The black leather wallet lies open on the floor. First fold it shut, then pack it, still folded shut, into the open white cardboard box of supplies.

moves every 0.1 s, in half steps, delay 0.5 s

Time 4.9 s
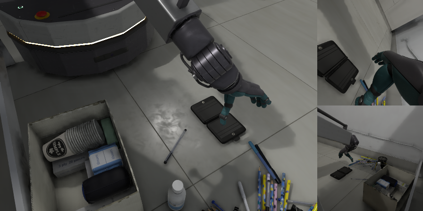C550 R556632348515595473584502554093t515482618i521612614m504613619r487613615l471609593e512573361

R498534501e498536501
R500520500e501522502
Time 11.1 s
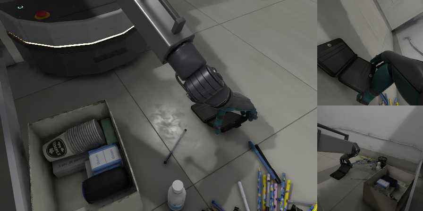C550 R553642350515597480585498553093t514490621i521601620m504602622r488597619l472596601e510584360

R486492527468502484500
R485496525468500484500
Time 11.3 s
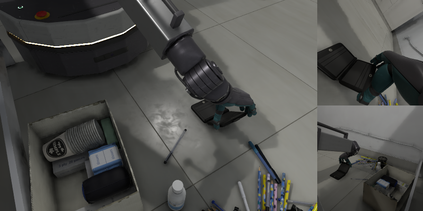C550 R552639352514597482585497553093t514490621i521600620m504602622r488597619l472595602e509582361

R486498524468500484500
R486500527468500484500
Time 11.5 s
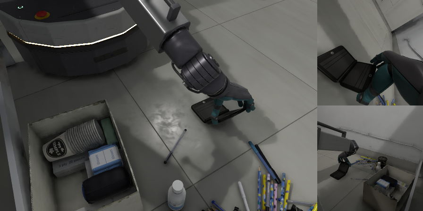C550 R551637354516596478585498553093t514490621i521600620m504602622r488597619l472595602e507579366

R486502527468500481500
R485504525469500483500
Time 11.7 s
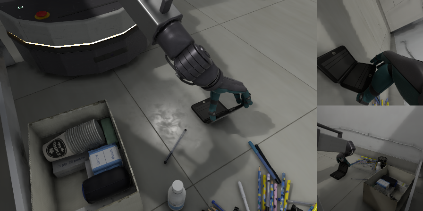C550 R550636356521592467585499553093t515490621i521600620m504602622r488597619l472595602e503579373

R485506525473500486500t498501500m501497501
R485508525480498489500
